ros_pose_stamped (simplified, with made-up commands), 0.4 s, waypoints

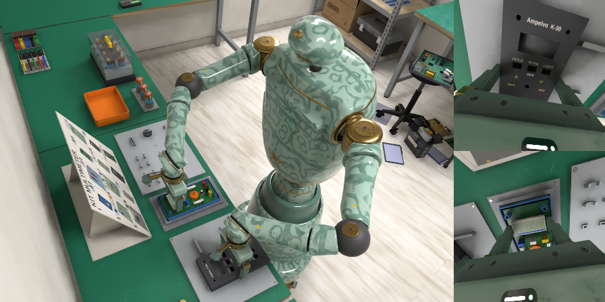R 558 -26 850, 0 0 -100, -4 -100 0, 69. L 489 252 827, 0 0 -100, -3 -100 0, 107. Base. Camera 880 688 1953, -40 -55 -73, -85 52 8
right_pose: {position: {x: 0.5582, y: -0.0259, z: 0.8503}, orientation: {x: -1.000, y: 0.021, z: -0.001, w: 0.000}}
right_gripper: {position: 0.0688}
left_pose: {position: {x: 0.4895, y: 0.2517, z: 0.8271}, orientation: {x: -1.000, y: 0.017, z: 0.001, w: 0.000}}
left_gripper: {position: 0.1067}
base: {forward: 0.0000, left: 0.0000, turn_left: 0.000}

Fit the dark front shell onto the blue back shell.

right_pose: {position: {x: 0.5571, y: -0.0350, z: 0.8694}, orientation: {x: -1.000, y: 0.021, z: -0.001, w: 0.000}}
left_pose: {position: {x: 0.4901, y: 0.2471, z: 0.8500}, orientation: {x: -1.000, y: 0.017, z: 0.001, w: 0.002}}
left_gripper: {position: 0.0966}
base: {forward: 0.0001, left: 0.0000, turn_left: 0.000}
